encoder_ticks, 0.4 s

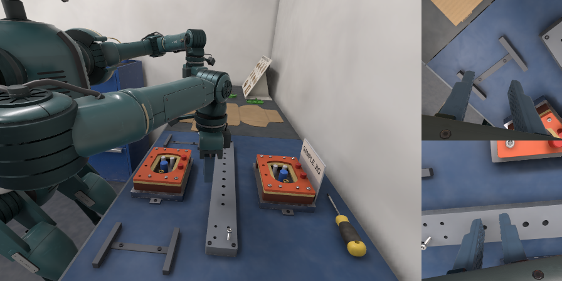R joints 87 29 -87 90 -92 92 53, 493 -107 900, -1 0 -100, -14 99 0, 20. L joints 102 64 -91 113 -81 97 -93, 407 284 976, 0 0 -100, 60 -80 0, 42. Torso joints 338. Base. Camera 519 -551 1202, -5 90 -43, 100 7 4
3039,2374,1060,3067,1001,3092,2649,20,3206,2775,1018,3337,1125,3155,986,42,338,0,0,2048

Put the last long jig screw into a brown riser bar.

3036,2435,1057,3024,994,3085,2355,20,3206,2775,1018,3337,1125,3155,986,42,338,0,0,2048
